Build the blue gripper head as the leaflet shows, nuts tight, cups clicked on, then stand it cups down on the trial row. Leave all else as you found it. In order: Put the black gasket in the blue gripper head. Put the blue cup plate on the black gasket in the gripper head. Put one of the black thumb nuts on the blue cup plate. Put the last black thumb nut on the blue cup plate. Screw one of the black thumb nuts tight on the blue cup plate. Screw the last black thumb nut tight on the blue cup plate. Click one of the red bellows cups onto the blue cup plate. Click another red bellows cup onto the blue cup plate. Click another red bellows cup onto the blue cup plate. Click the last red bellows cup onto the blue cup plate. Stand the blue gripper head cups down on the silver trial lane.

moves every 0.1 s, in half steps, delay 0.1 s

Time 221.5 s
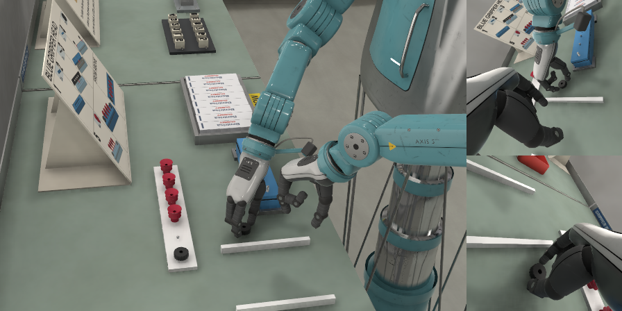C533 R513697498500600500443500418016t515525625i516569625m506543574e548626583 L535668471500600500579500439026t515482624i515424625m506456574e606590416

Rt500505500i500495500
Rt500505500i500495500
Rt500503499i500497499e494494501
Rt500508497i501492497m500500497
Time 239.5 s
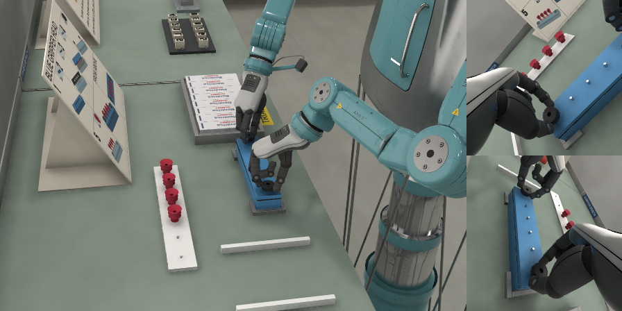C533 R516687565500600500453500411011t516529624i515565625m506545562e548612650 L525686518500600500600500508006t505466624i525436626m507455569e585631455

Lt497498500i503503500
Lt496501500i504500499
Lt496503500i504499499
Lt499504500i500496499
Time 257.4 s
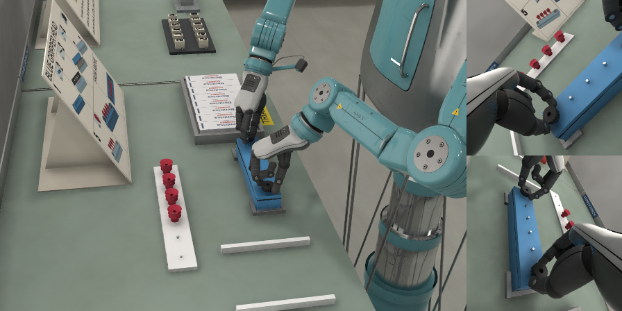C533 R516687565500600500453500412011t515529624i516565625m506545562e548612650 L525686518500600500600500508003t500464624i530438625m507455569e585631455

Lt509508500i491493500
Lt514508500i486493500
Lt513504500i487496500
Lt508499499i492502499
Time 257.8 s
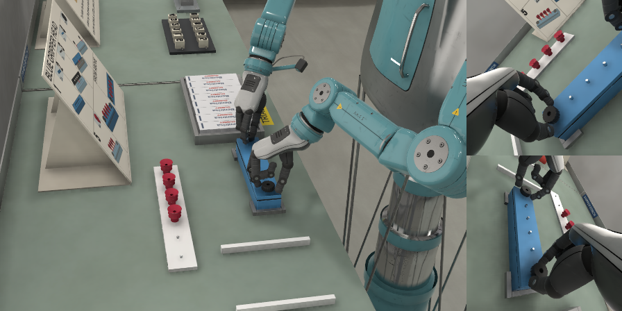C533 R516687565500600500453500412011t515529624i516565625m506545562e548612650 L525687518500600500600500508014t507472624i523431625m507455569e585631455

Lt504491499i497509499
Lt502487498i501513498
Lt499488498i502513498
hold
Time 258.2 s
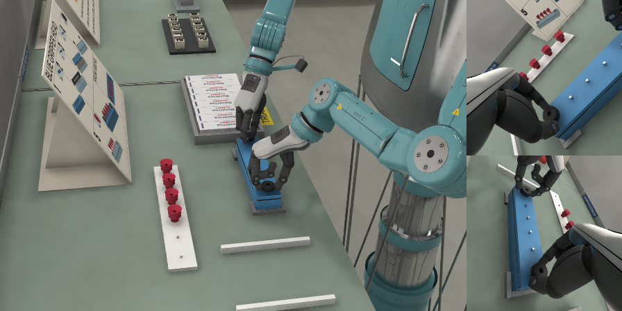C533 R516687565500600500453500412011t515529624i516565625m506545562e548612650 L525687518500600500600500508011t515470624i515433625m507455569e585631455

Lt497489497i503512497
Lt497488497i504512497
Lt496487497i505513496
Lt497486497i505513496
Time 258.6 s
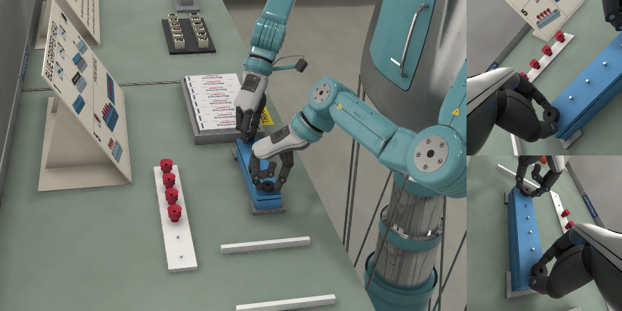C533 R516687565500600500453500412011t515529624i516565625m506545562e548612650 L525686518500600500600500508010t511469624i518434625m507455569e585631455

Lt497486498i504514497
Lt499486498i502514497
Lt501486498
L500502500t497498500i503503499
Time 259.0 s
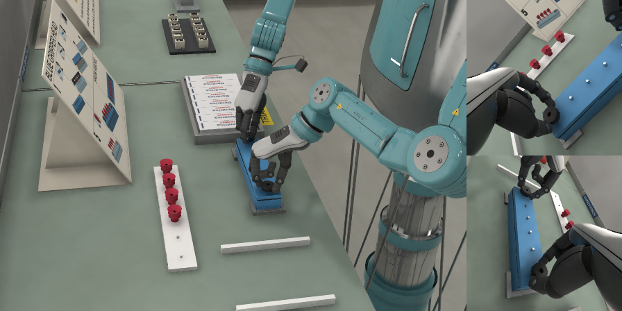C533 R516687565500600500453500412011t515529624i516565625m506545562e548612650 L525686518500600500600500508003t503465624i526437626m507455569e585631455

Lt496501500i504501499
Lt496503500i505499499
Lt500505500i501497500
Lt506508500i494494500
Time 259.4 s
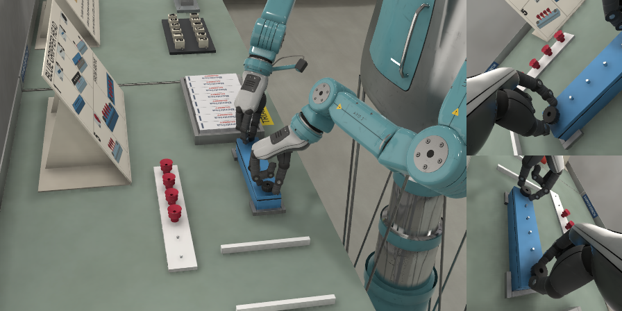C533 R516687565500600500453500412011t515529624i516565625m506545562e548612650 L525687518500600500600500508004t499466624i531437625m507455569e585631455

Lt512508500i487493500
Lt514506500i485495500
Lt511501500i490500500
Lt506494499i496506499
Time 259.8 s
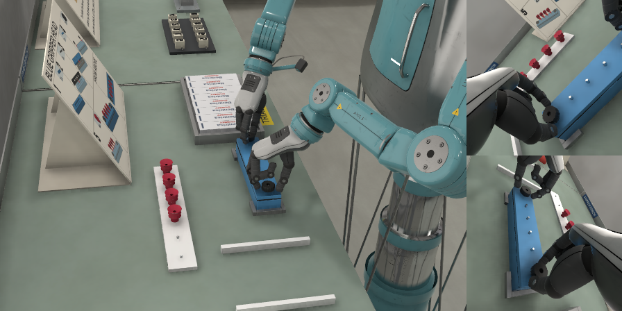C533 R516687565500600500453500412011t515529624i516565625m506545562e548612650 L525687518500600500600500508016t512474624i518430625m507455569e585631455

Lt503488498i500512498
Lt501487497i501513497
Lt498489498
Lt498489497i503511497
Lt497488497i504511497
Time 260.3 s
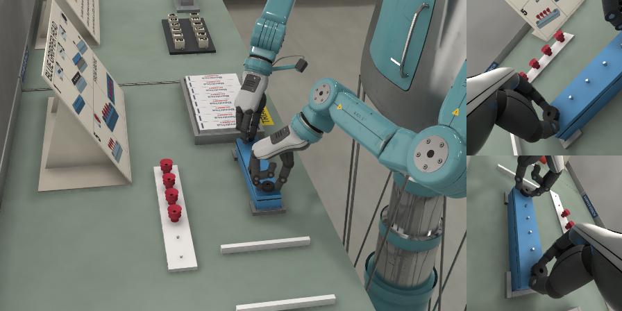C533 R516687565500600500453500412011t515529624i516565625m506545562e548612650 L525687518500600500600500508010t515470624i515434625m507455569e585631455

Lt496487497i505512497
Rt502511497 Lt496486497i505513497
Lt497486498i504513497
Lt498485498i503514497
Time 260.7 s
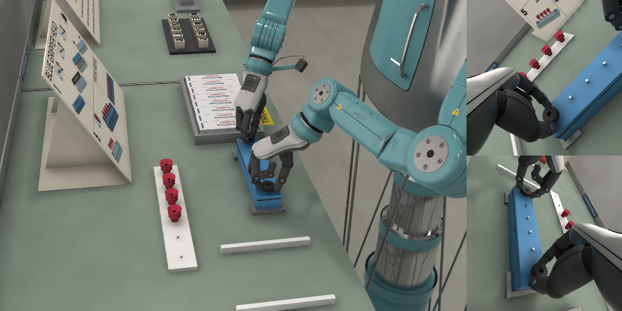C533 R516687565500600500453500412011t516529624i516565625m506545562e548612650 L525687518500600500600500508009t509469624i521435625m507455569e585631456

Li501514497
Lt501486498
Lt496499500i503501500
Lt495502500i504498499
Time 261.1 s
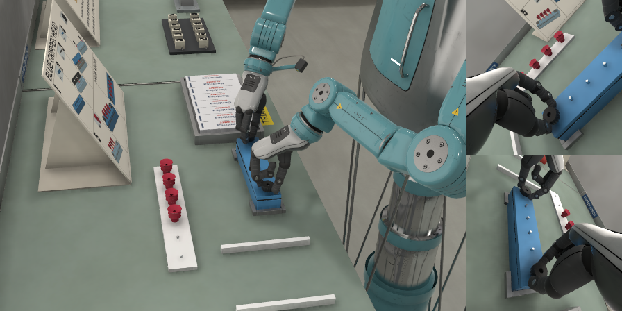C533 R516687565500600500453500411011t516529624i516565625m506545562e548612650 L525687518500600500600500508002t503464624i528438626m507455569e585631456

Lt497504500i502497500
Lt503507500i497495500
Lt510508500i490493500
Lt515507500i486494500
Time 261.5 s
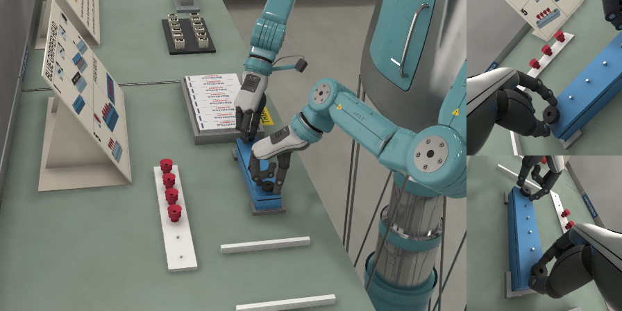C533 R516687565500600500453500411011t516529624i516565625m506545562e548612650 L525687518500600500600500508007t500468625i530436625m507455569e585631455

Lt513503499i488497499
Lt508497499i493503499
Lt503490498i498510498
Lt501487498i500513498
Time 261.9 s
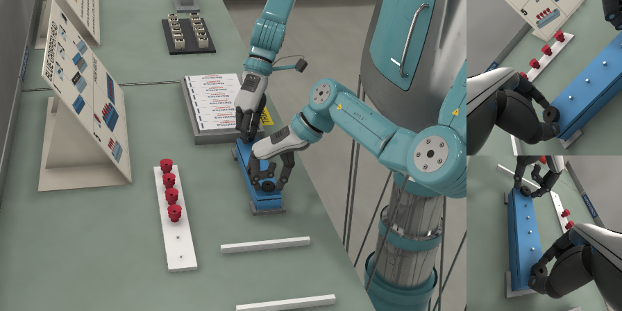C533 R516687565500600500453500411011t516529624i516565625m506545562e548612650 L525687518500600500600500508014t515473624i516431625m507455569e585631455

Lt499488498i502512498
Lt498489497
Lt497488497i504511497
Lt497487497i505512497
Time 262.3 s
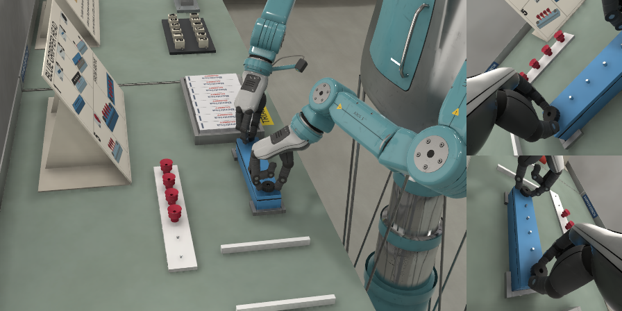C533 R516687565500600500453500411011t516529624i516565625m506545562e548612650 L525687518500600500600500508010t514470624i516434625m507455569e585631455

Lt497487497i505512497
Lt497486498i504513497
Lt498485498i503513497
Lt499485498i502514497
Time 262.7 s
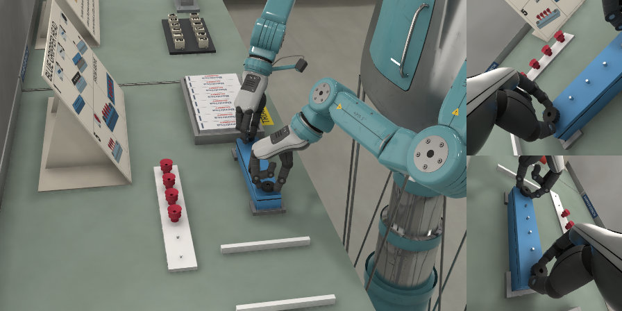C533 R516687565500600500453500411011t516529624i516565625m506545562e548612650 L525687518500600500600500508008t508468624i522435625m507455569e585631456

hold
Lt497498500i503502500
Lt496502500i504499499
Lt496503500i504498499
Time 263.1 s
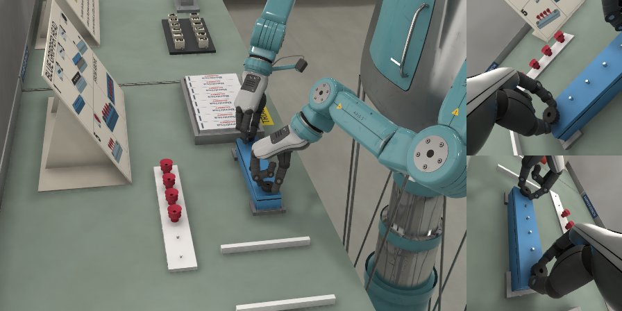C533 R516687565500600500453500411011t516529624i516565625m506545562e548612650 L525687518500600500600500508002t502464624i528439626m507455569e585631456

Lt500505499i499496499
Lt507507500i492493500
Lt514508500i487493500
Rt500511497 Lt514506500i486495500
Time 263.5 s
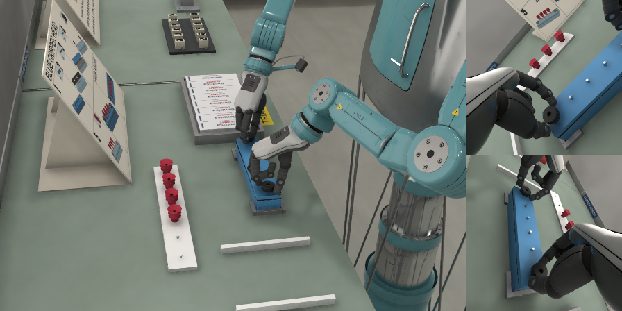C533 R516687565500600500453500411011t516529624i516565625m506545562e548612650 L525687518500600500600500508009t501469624i529434625m507455569e585631455

Lt510500500i491501500
Lt505493499i497508499
Lt502487498i500513498
Lt499487497i502513497
